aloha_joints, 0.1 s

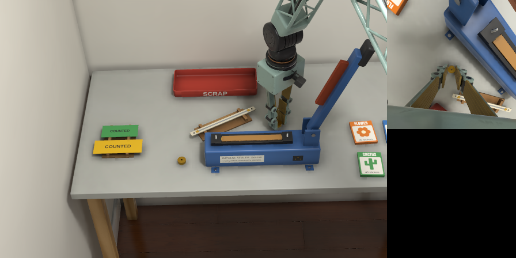R joints 63 50 104 0 26 -10, 383 -685 29, 0 0 -100, 80 61 0, 25. Torso joints 165. Base. Camera 553 740 1486, 5 -69 -72, -100 -1 -5
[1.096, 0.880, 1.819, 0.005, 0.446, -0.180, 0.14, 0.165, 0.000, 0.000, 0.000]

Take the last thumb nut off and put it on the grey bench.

[1.093, 0.880, 1.819, -0.011, 0.446, -0.164, 0.24, 0.165, 0.000, 0.000, 0.000]
